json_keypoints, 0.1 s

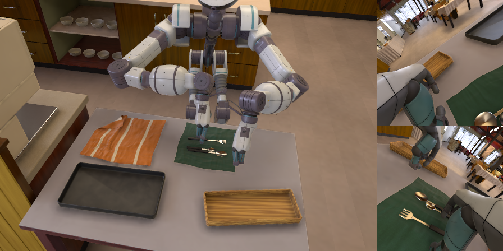R 766 -68 33, 0 1 -100, 99 -17 0, 44, tips 22 13 151, 22 101 151, 9 55 93. L 938 67 68, -4 1 -100, -98 20 4, 20, tips 24 -30 133, 25 -87 135, 8 -54 93. Base. Camera 1760 -144 997, -74 0 -67, -1 100 2
{"right": {"points": [765.7, -69.2, 152.6, 734.3, -63.1, 32.6, 797.4, -73.7, 32.6], "thumb": [21.6, 13.4, 151.5], "index": [21.8, 101.0, 150.9], "middle": [8.7, 54.6, 92.9]}, "left": {"points": [943.6, 66.6, 188.2, 919.1, 71.5, 69.1, 957.8, 63.4, 67.4], "thumb": [24.2, -30.4, 132.9], "index": [25.3, -86.5, 134.8], "middle": [8.4, -54.4, 93.4]}, "base": [0.0, 0.0, 0.000]}

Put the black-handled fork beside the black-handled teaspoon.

{"right": {"points": [765.5, -74.3, 151.6, 740.4, -69.4, 31.6, 790.9, -77.5, 31.6], "thumb": [24.6, 23.4, 133.5], "index": [24.8, 92.0, 134.9], "middle": [8.7, 54.6, 93.0]}, "left": {"points": [943.6, 66.4, 188.2, 919.0, 71.3, 69.1, 957.9, 63.2, 67.4], "thumb": [24.1, -30.3, 132.9], "index": [25.3, -86.6, 134.8], "middle": [8.6, -54.2, 93.8]}, "base": [-0.1, 0.0, 0.000]}
